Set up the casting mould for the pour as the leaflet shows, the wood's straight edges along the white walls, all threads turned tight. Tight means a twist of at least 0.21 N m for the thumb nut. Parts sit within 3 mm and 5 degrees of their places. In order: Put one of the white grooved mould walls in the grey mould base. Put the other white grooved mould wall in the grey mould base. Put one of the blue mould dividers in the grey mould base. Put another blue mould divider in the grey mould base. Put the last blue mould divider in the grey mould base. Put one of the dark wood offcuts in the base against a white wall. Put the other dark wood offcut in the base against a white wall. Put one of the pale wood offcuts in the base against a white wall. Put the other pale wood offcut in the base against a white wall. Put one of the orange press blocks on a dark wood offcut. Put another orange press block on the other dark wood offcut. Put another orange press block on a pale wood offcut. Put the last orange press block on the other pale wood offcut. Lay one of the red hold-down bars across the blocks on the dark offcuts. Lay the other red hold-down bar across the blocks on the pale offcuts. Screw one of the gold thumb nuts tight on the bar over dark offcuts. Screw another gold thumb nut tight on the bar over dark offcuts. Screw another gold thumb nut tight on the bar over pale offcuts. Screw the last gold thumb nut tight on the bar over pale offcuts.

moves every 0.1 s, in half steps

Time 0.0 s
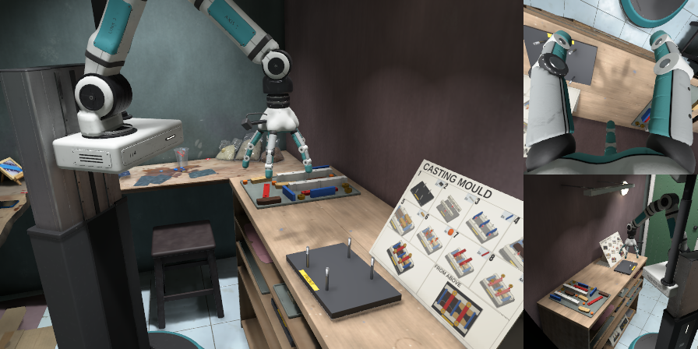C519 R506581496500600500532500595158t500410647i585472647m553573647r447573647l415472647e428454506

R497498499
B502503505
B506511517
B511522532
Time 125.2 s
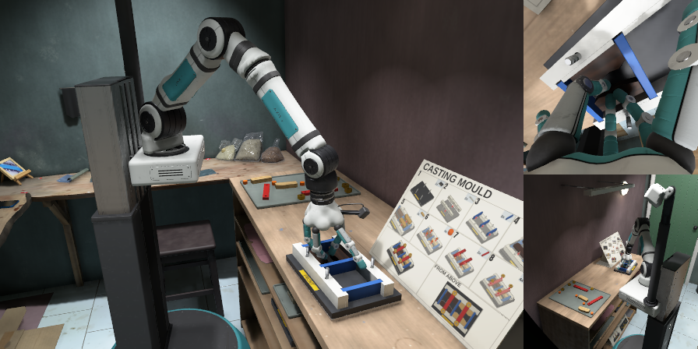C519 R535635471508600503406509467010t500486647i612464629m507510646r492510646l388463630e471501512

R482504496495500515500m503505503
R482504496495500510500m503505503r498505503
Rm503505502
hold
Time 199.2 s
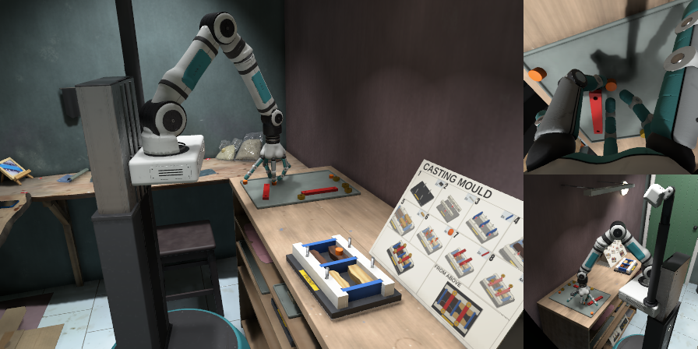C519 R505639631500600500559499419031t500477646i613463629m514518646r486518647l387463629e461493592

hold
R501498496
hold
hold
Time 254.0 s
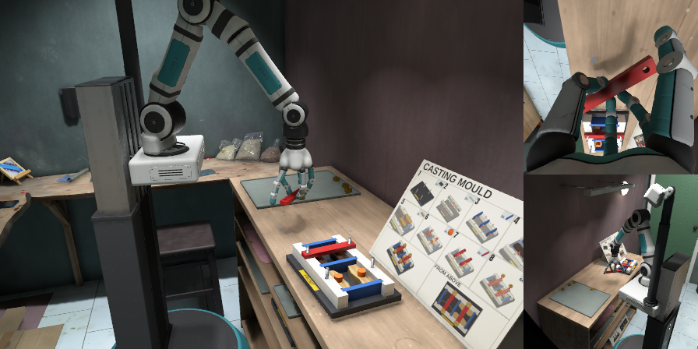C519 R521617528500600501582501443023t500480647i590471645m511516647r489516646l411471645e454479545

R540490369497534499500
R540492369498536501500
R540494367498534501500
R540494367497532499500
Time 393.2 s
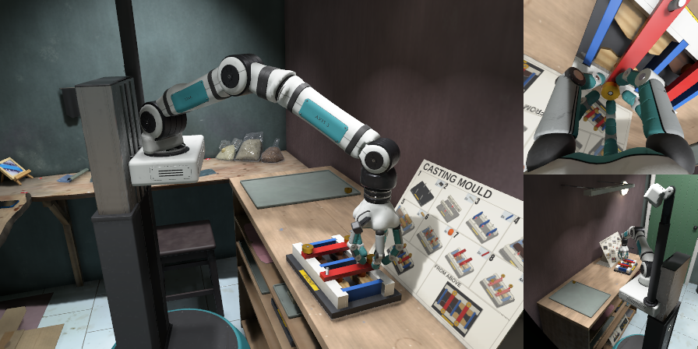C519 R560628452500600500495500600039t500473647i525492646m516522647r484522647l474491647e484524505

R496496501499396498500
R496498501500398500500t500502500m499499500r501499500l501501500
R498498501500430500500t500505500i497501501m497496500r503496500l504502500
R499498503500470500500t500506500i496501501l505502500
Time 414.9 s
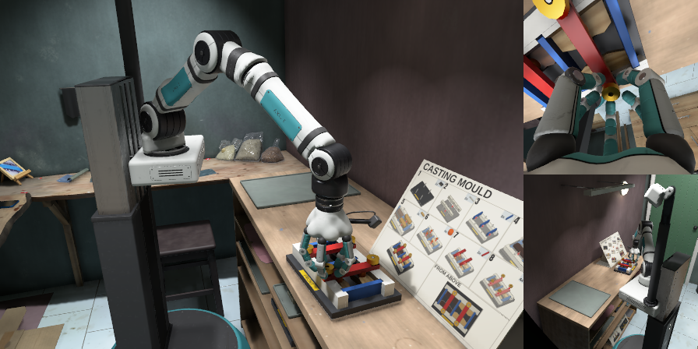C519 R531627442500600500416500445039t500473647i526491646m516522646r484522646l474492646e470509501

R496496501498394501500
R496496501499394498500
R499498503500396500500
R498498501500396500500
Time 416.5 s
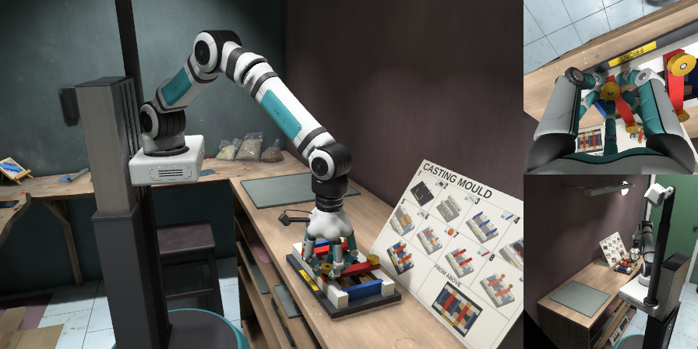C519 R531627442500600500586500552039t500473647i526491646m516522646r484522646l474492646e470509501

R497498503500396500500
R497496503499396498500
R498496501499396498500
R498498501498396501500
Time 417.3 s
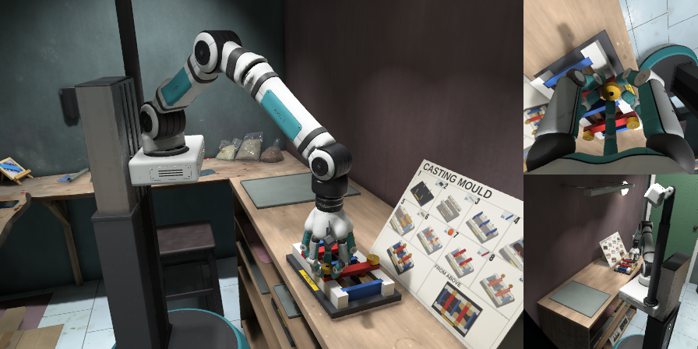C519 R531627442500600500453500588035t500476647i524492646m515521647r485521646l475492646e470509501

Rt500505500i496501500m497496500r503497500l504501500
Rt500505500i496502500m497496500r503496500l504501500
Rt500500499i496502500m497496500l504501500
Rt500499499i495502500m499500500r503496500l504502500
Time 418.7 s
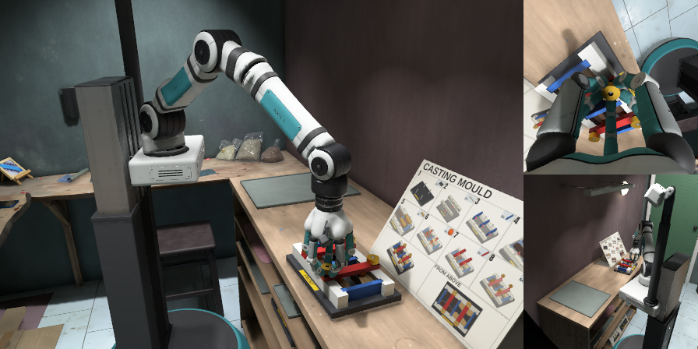C519 R531627442500600499472501596024t500480647i519493646m513516646r489516646l481494646e470509501

R499498504502604499500
R499496504502606499500m489488492l513502493
R499498504500606500500
R499498504500606500500
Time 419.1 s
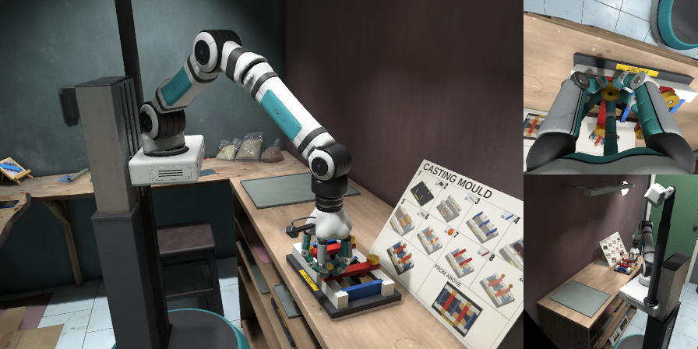C519 R531627442500600500549501587024t500480647i519493646m512516646r489516646l481494646e470509501

R499496504502606499500
R499498504501606497500
R499498504499608498500
R499496504500608500500
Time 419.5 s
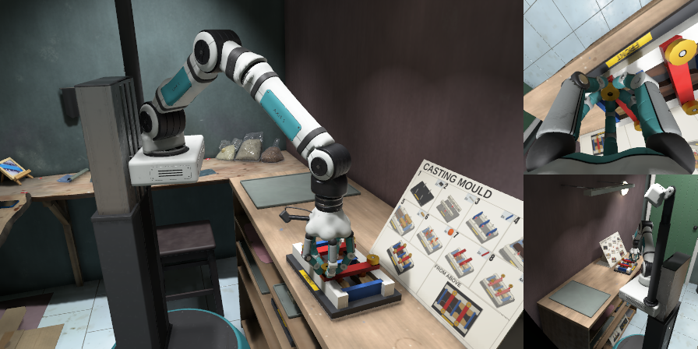C519 R531628442500600499597500525024t500480647i518493646m511516646r488516646l480493646e470509502

R499496504502606499500i487506493m491488492l515503493
R499498504502606499500
R499496504500606500500
R499496504499606498500
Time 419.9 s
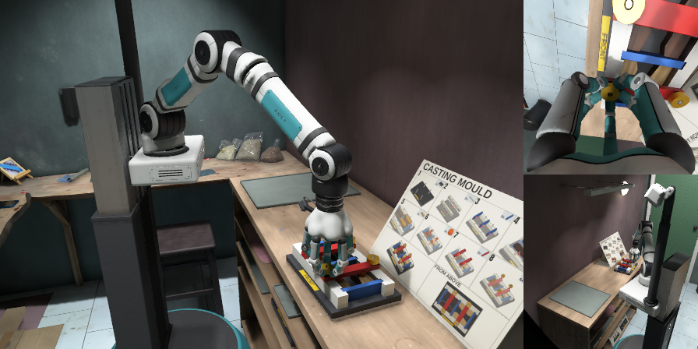C519 R531628442499600500586500449024t500480647i518494646m511516646r487516646l480493646e470509501

R499498504499606498500
R499498504502606499500i488504493r510489492l516503492
R499498504502606499500
R498498505499606498500
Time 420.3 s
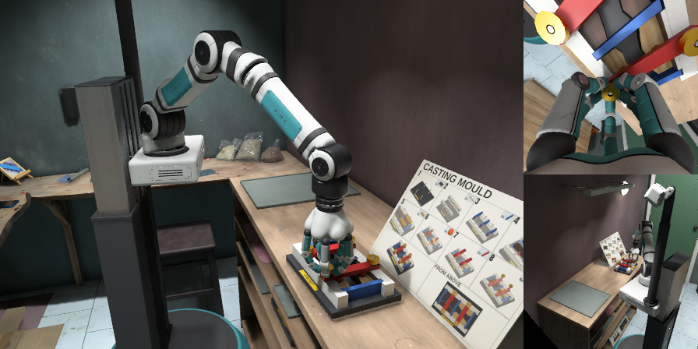C519 R531628442500600500533500405025t500481646i518495646m511517646r487517646l480494646e470509501

R498496505499606498500
R499498504502608499500
R499498504502608499500
R498496505500606500500t500510495i487502493l515502492
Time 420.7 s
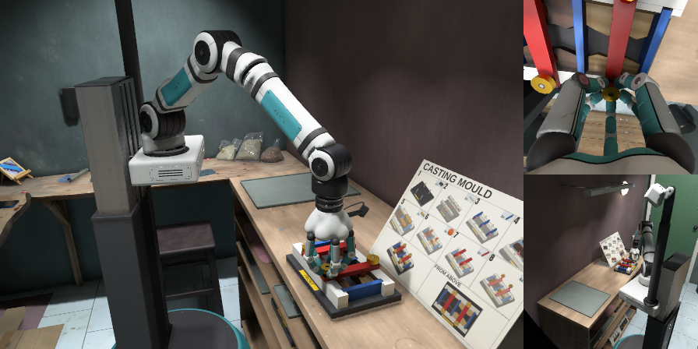C519 R531628442500600500446500416025t500481646i519495646m512517647r488517646l481494646e470509501

R498498505500606500500
R499498504499606498500
R498496505499606498500
R498498505500606500500
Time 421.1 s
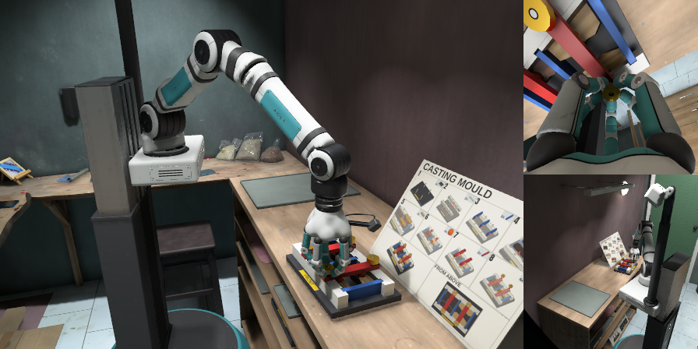C519 R531628442500600500402500480025t500481646i519493646m513517647r489517646l481495646e470509502

R499498504502606499500i486505492m489487491r508487493l513501493
R499496504502606499500
R498496505500588500500t500506497i492503496m493493495r504493496l508501496
R498498505500548500500t500501500i499500500m499499500r500500499l501500500
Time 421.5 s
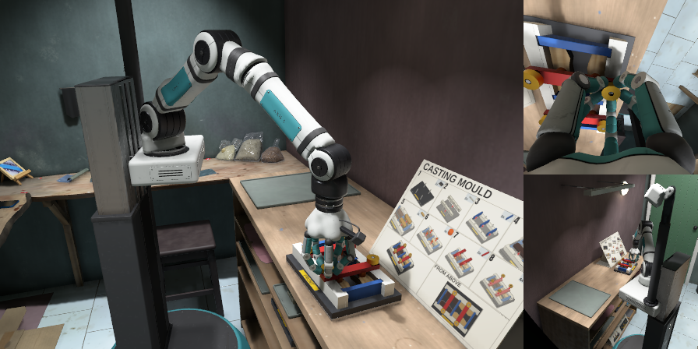C519 R531628442500600500410500543025t500480647i520493646m513516646r489517646l481494646e470509501

Rt500500499i501500500m500501500r500501500l499500500
Rt500500499m500501500r499501500
R499498504t500500499i500500499r499501500l499500499
Rt500499500m500501500
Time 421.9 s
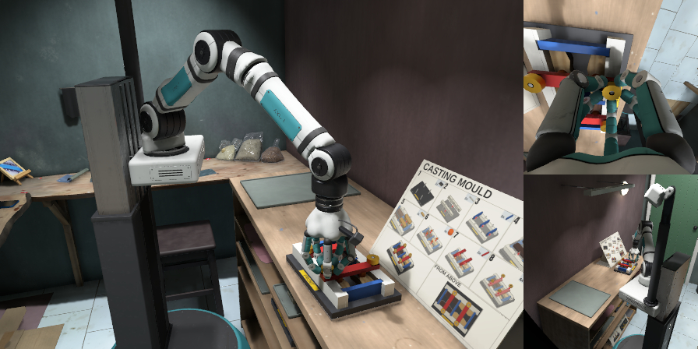C519 R531628442500600500412500548029t500478647i522492647m515518647r489518646l480494645e470509501

Rt500496500i503499499m502504499r497504500l496499500
R497498503500498500500t500494500i504499499m502505499r497503500l495498501
R496498501500466500500t500496500i505499500m501503500r497502501
R497496499500422500500i503500501r498501501
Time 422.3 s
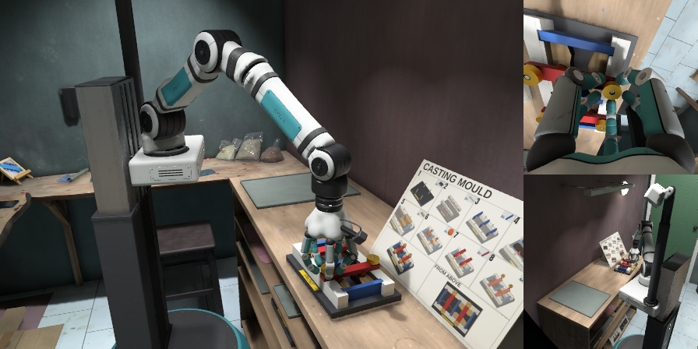C519 R531628442500600500405500531038t500473647i526491646m516522647r485521646l476493646e470509501

R497496499500400500500i500500501
R498498501500396500500
R498498501499396498500r499500500
R498498501499396498500
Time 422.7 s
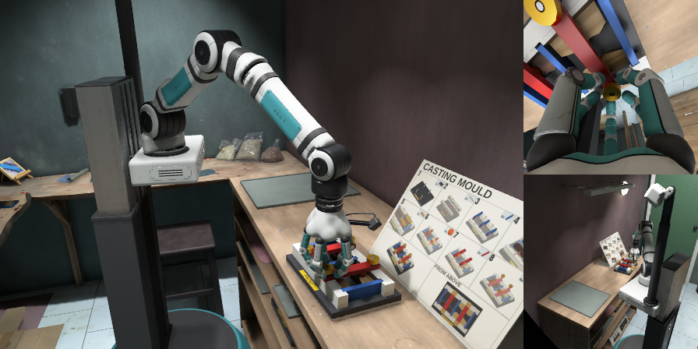C519 R531628442500600500407500463038t500473647i526491647m516522647r485521647l475492646e470509501

R496498501498396501500
R496498501498394501500
R498496501500394500500
R498496501500396500500l499499501
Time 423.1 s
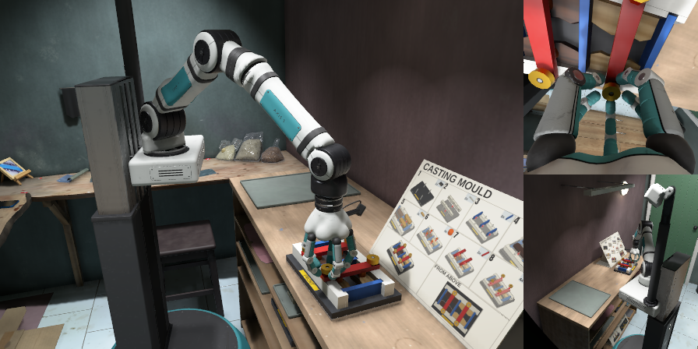C519 R531628442500600500472500404039t500473647i526491647m516522647r484521647l475492646e470509501

R498498501500396500500
R498498501500396500500
R498498501500396500500
R497498503500394500500
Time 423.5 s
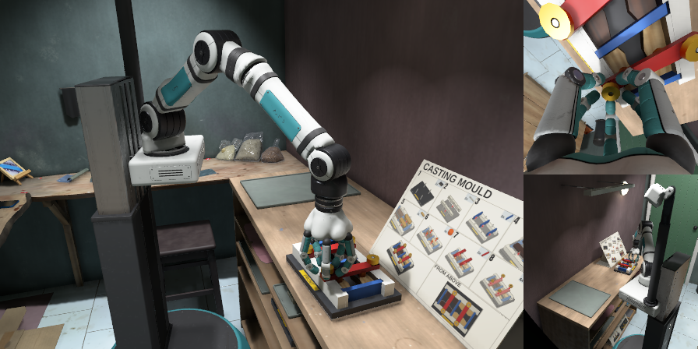C519 R531628442500600500540500408039t500473647i526491647m516522647r484521647l474492647e470509501

R497498503500394500500
R499496503498396501500
R498496501498396501500
R498498501500396500500
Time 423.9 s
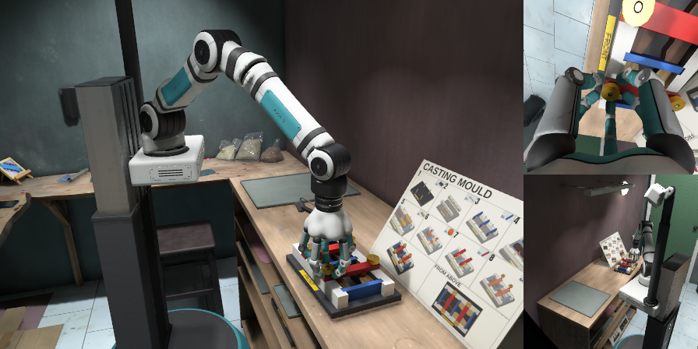C519 R531628442500600500594500465039t500473647i526491647m516522647r484521647l474492647e470509501

R498498501500396500500
R499498503500396500500
R499498503500394500500
R499498503500394500500
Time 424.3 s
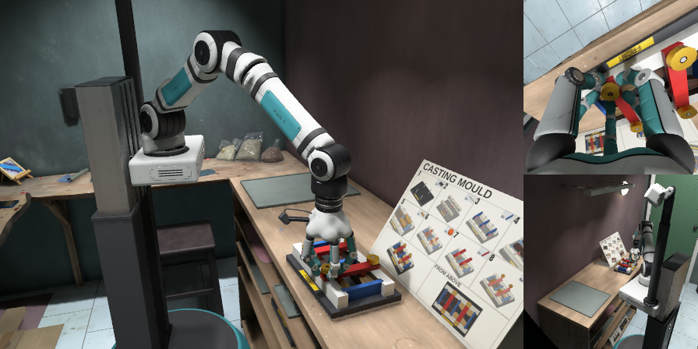C519 R531628442500600500590500543039t500473647i526491647m516522647r484521647l474492647e470509501

R496498501498396501500
R496496501498396501500
R499496503500396500500
R499498503500396500500
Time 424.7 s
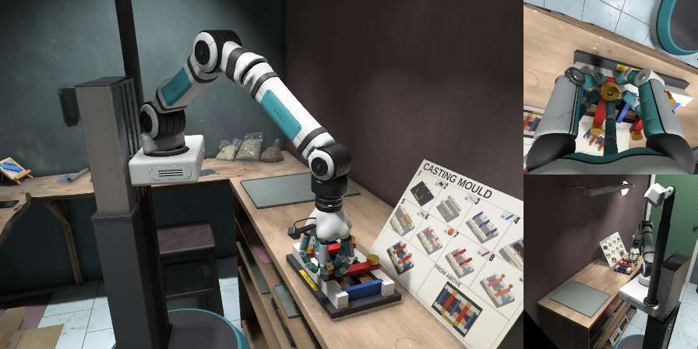C519 R531628442500600500523500597039t500473647i526491647m516522647r484521647l474492647e470509501

R498498501500396500500
R498498501499394498500
R496498501499408498500t500503500i497501500m498498500r502498500l503501500
R497496503500448500500t500505500i495502500m497496500r503496500l506502500
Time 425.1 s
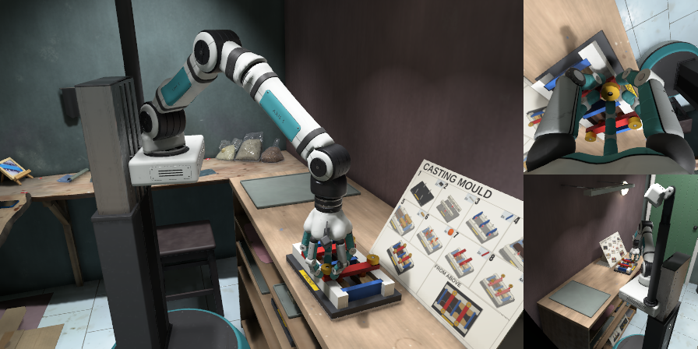C519 R531628442500600500454500589036t500474647i525492647m515521647r485521647l475492647e470509501

R499496503500482500500t500505500i495502500m497495500r503496500
Rt500505500i495502500m497495500r503496500l506502500
Rt500505500i495502500m496495500r503496500l506502500
Rt500500499i499500500m496495500r503496500l501500499
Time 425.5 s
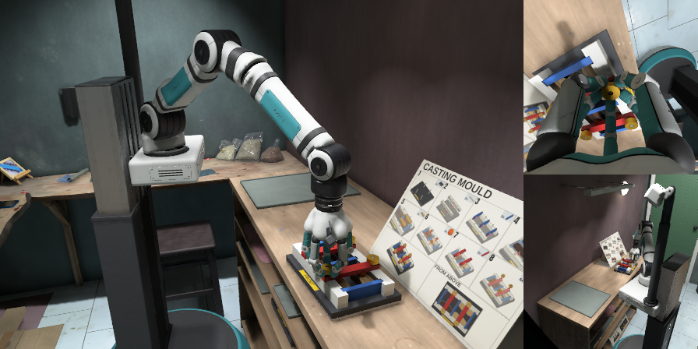C519 R531627442500600500451500587027t500479648i521493648m513517648r488517647l480494648e470509501

Rt500503499i497501499m498497499r501498499l504501498
R498500501500514500500t500507497i491503495m495493495r505494496l510503495
R498500501500552500500t500512495i485505492m492489492r508490493l516505492
R498498501500588500500t500513493i483506490m490486490r509487491l518505490
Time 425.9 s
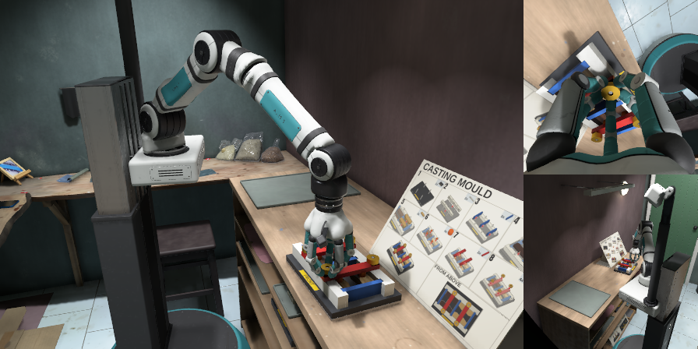C519 R531628442500600500476500597024t500479647i520493647m512516647r489516647l480495647e470509501

R496498501500604500500t500512494i484506491
R497498503500606500500m490487491
R497498503500604500500l518503491
R496498501500604500500
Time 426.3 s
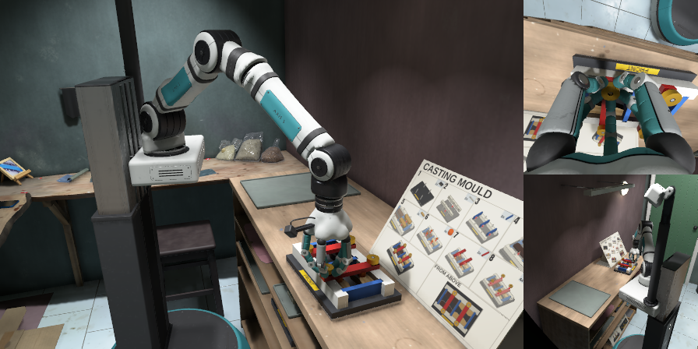C519 R531628442500600500544500590024t500480647i519493647m511516647r489516646l481495647e470509501

R496498501500606500500
R497498503500606500500
R497498503502604499500
R497498503502604499500
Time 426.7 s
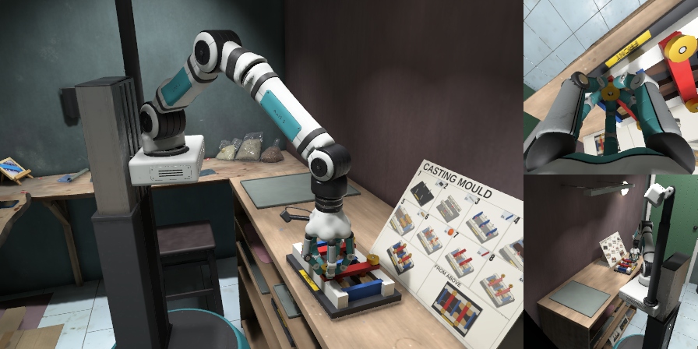C519 R531628442500600500595500531024t500480647i519494646m511516647r488516646l480495647e470509501

R497498503500606500500
R497498503500606500500
R497498503502604499500
R497498503502604499500
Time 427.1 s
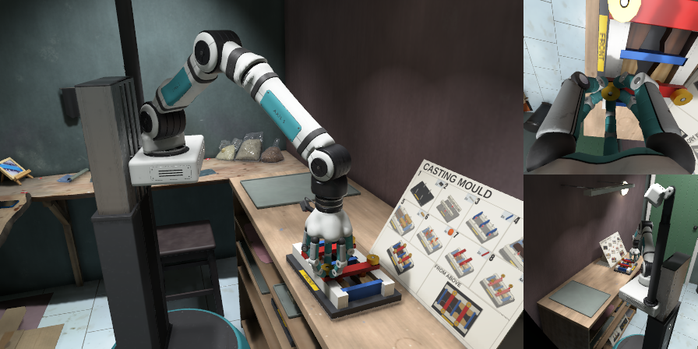C519 R531628442500600500583500445024t500480647i519494646m511516647r488516646l481495647e470509501

R497498503500604500500i485506492m492486491l518502491
R497498503500604500500
R497498503500606500500
R497498503500606500500
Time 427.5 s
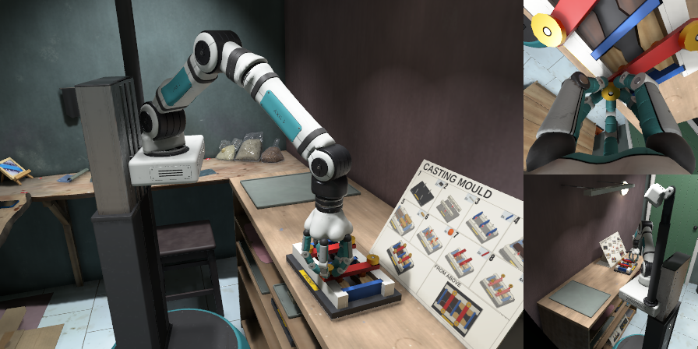C519 R531628442500600500528500404024t500480647i520494647m512516647r489516646l481494647e470509501

R497498503499604498500
R497498503501604497500
R499498503502606499500
R499498503500606500500
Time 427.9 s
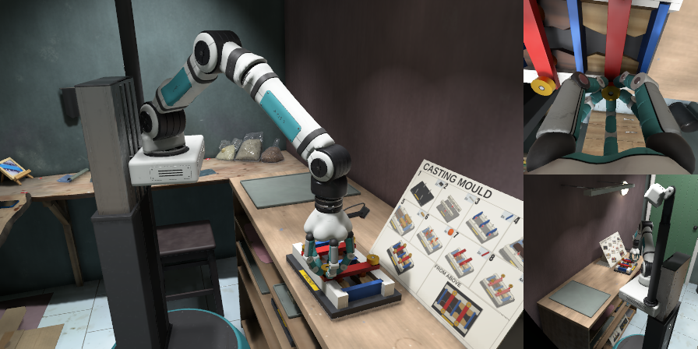C519 R531628442500600500442500419024t500480647i520494647m512516647r489516646l481494647e470509501

R499498503500604500500
R499496503500604500500m491486491r507486492
R499496503500606500500
R499498503499606498500
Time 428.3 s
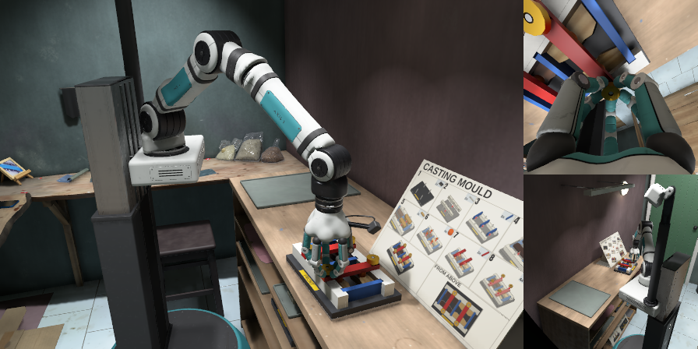C519 R531628442500600500403500475024t500480647i520494647m512516647r489516646l481494647e470509501

R499496503499604498500
R499496503500604500500i485506492r507487492l517502491
R499496503500578500500t500505498i493503497m496493497r504494497l508501497
R499496503500536500500t500500499i499500500m500500501r501500500l500501500
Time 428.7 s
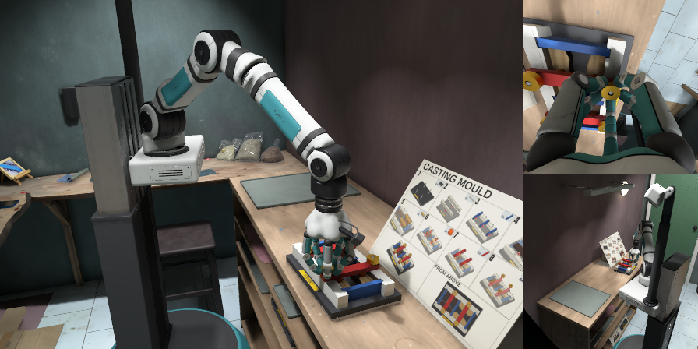C519 R531628442500600500412500547025t500479647i520494647m512516647r489516646l481494647e470509501

R498498501500510500500t500499500i501500500m500501500r500501500l499500500
R496498501m500501499r499500499
Rt500499500i501500499r499500499l500499499
Ri501500499m501501499r499501499l499499499
Rt500495499i505499499m503504500r497504500l495498499
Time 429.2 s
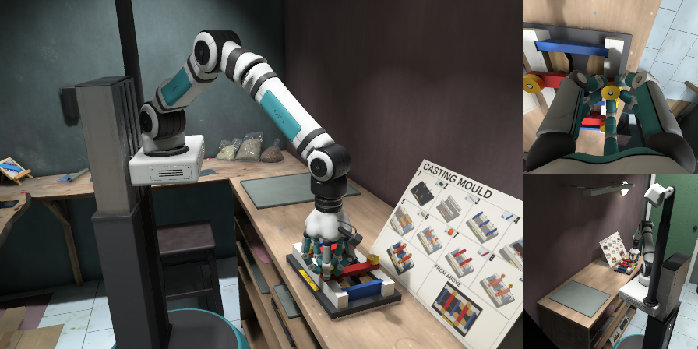C519 R531628442500600500413500549029t500477647i522493647m513518647r488518646l479494647e470509501

Rt500494499r497504500l493497499
Rt500496500i503499500r497503501l496498500
Rt500499500
R498496501
Rt500501500
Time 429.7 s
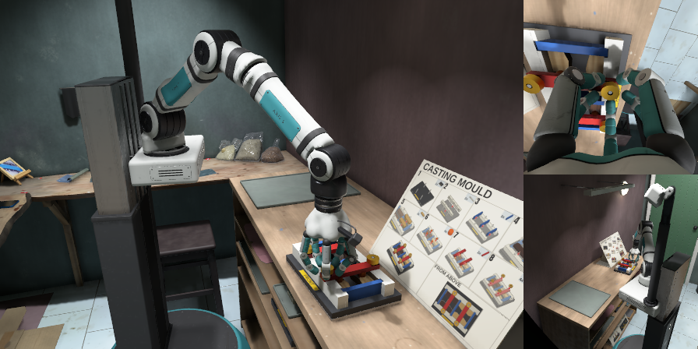C519 R531628442500600500413500549038t500472646i526492646m516521647r484521647l474491647e470509501

hold
hold
R497498503500456500500
R497498503500412500500
R498498501498396501500
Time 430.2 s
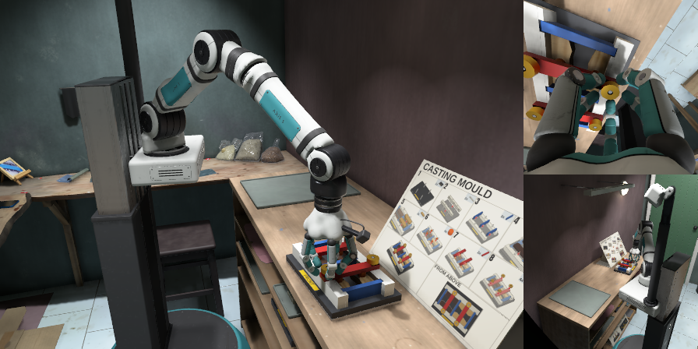C519 R531628442500600500402500518038t500473646i526492646m516522647r484521647l474491647e470509501

R498498501498396501500
R499498503500396500500
R498498501500394500500
R498496501500394500500
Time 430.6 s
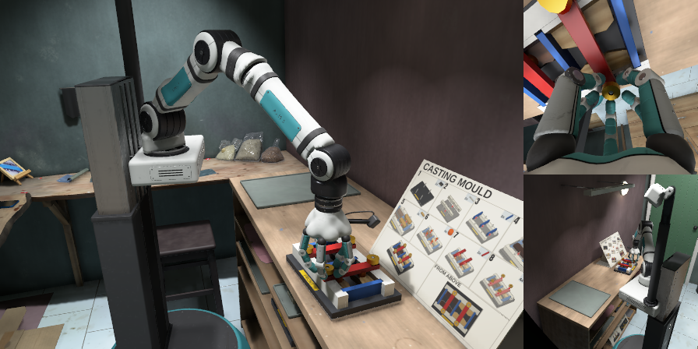C519 R531628442500600500419500442038t500473646i526492646m516522647r484521647l474491647e470509501

R498496501500396500500
R499498503500396500500
R497498503500396500500
R496498501500396500500
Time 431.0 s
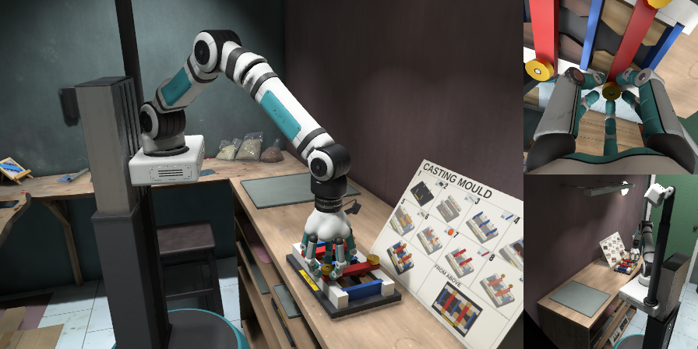C519 R531628442500600500485500401038t500473646i526492646m516522647r484521647l474491647e470509501

R498496501500396500500
R498498501500396500500
R499498503500394500500
R499498503500394500500
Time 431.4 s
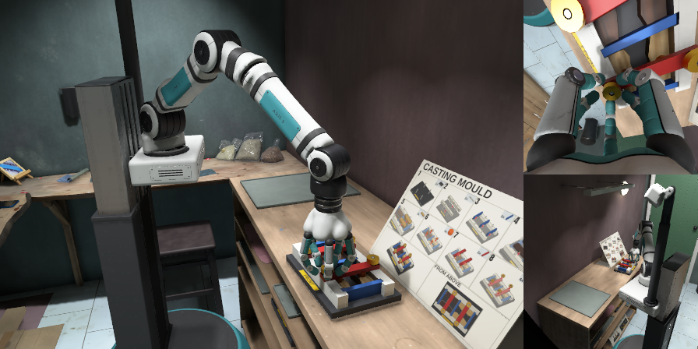C519 R531628442500600500552500415038t500473646i526492646m516522647r484521647l474491647e470509501

R499498503500396500500
R498498501500396500500
R498496501498396501500
R496496501498396501500
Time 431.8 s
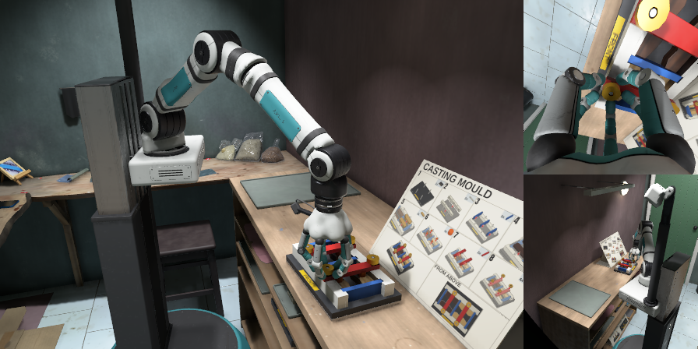C519 R531628442500600500599500487038t500473646i526492646m516522647r484521647l474491647e470509501

R497498503500396500500
R499498503500396500500
R498498501500394500500
R498498501500394500500
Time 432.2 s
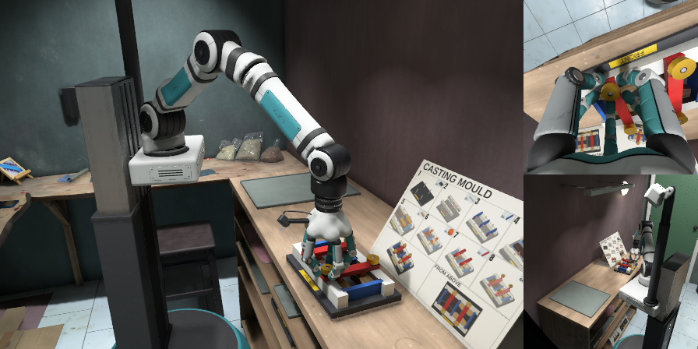C519 R531628442500600500578500563038t500473646i526492646m516522647r484521647l474491647e470509501

R499498503500396500500
R499496503499396498500
R499496503499396498500
R496498501498396501500
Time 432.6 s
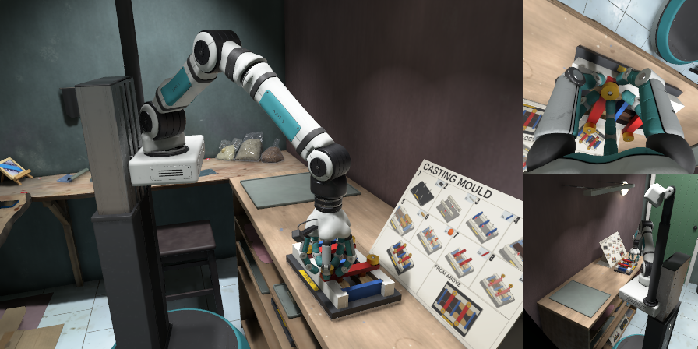C519 R531628442500600500510500600038t500473646i526492646m516522647r484521647l474491647e469509501

R496498501498396501500
R499498503500414500500t500503500i497501500m497497500r502497500l503501500
R498498501500454500500t500505500i496501500m496496500r503496500l505502500
R498498501i496501500m496495500r503496500
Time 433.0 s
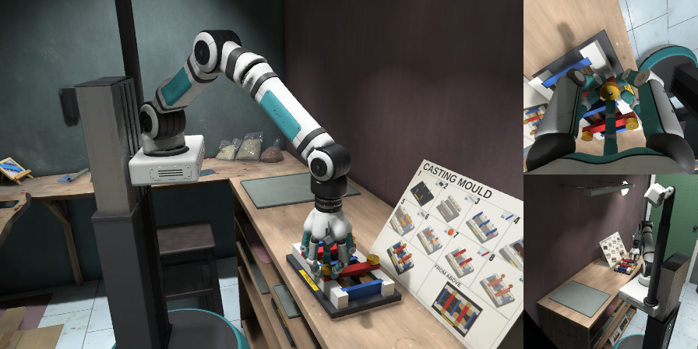C519 R531628442500600500452500588033t500476647i524492647m514520647r486519647l476492647e470509501

Rt500505500i495501500m497495500r504496500l505502500
Rt500505500i495501500m497495500r503496500l505502500
Rt500500499i495502500r501499500l501500500
Rt500502499i499501499m498497498r502497498l503501498
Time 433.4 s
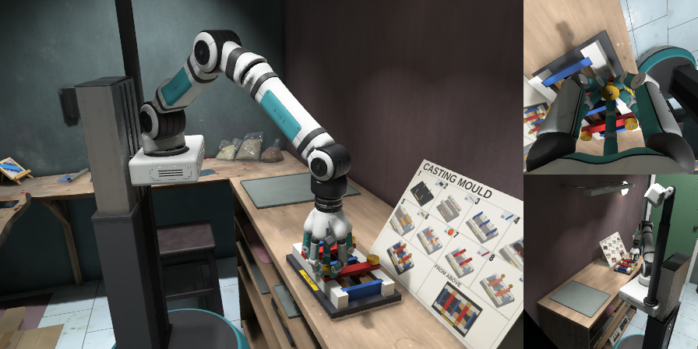C519 R531628442500600500452500588026t500478647i520493647m512516648r488517648l478493648e470509501

R497498503500520500500t500506497i494502496m495493495r505493495l509502495
R499498503500562500500t500511496i489504494m492489493r509488493l514504493
R498498501499592498500t500511495i487505494m491488493r508488493l515505493
R496496501499602498500t500511495i487505493m490488492r508487493l515505493
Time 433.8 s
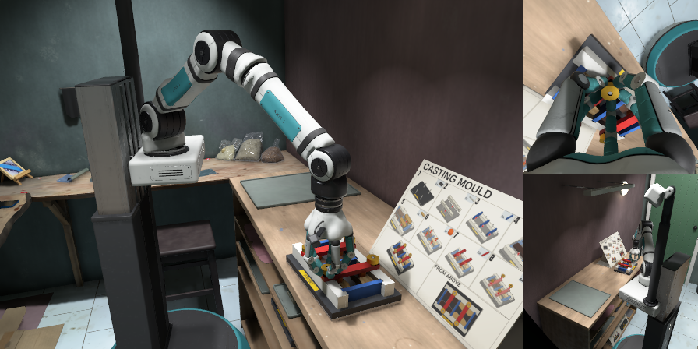C519 R531628442500600500481500598024t500479647i519493646m512515647r489516647l480494647e470509501

R496496501500606500500t500512494i486505492m489487491r508486492l516505492
R498496501500606500500
R498496501500604500500r509485491
R496496501502604499500m490486491
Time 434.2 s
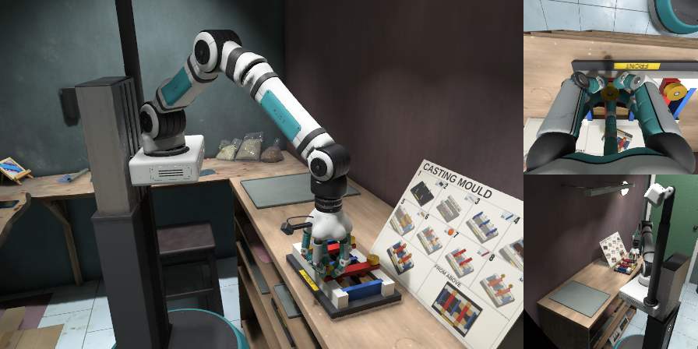C519 R531628442500600500565500576024t500480647i519494646m511515647r489517647l480494647e470509501

R496496501502606499500
R496496501500606500500
R496496501500604500500
R496496501500604500500
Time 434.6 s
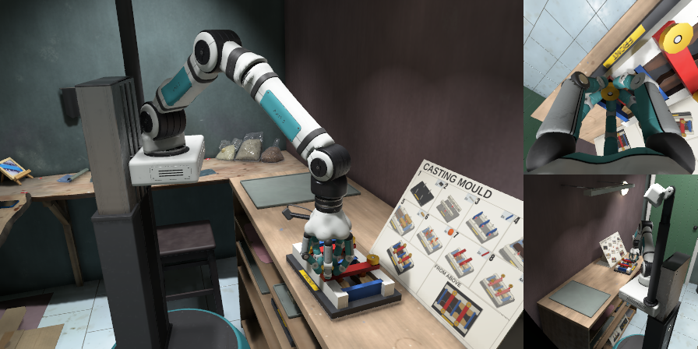C519 R531628442500600500600500507024t500480647i519494646m511515647r489517647l480494647e470509501

R496496501500606500500
R496496501500606500500
R494496502500604500500
R494496502502604499500
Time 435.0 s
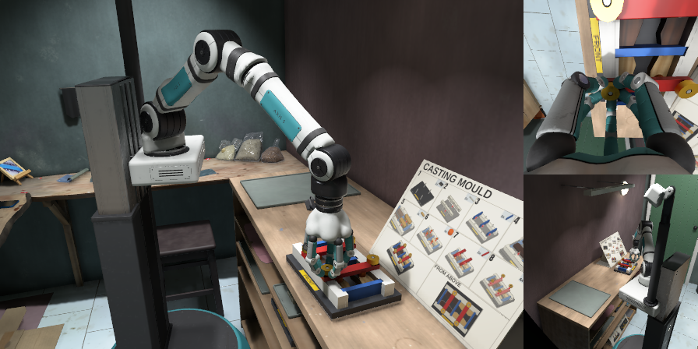C519 R531628442500600500574500433024t500480646i519494646m512516647r489517647l480494647e470509501

R494496502502606499500m489486490r507484491
R494496502500606500500
R494496502500604500500
R494496502502604499500
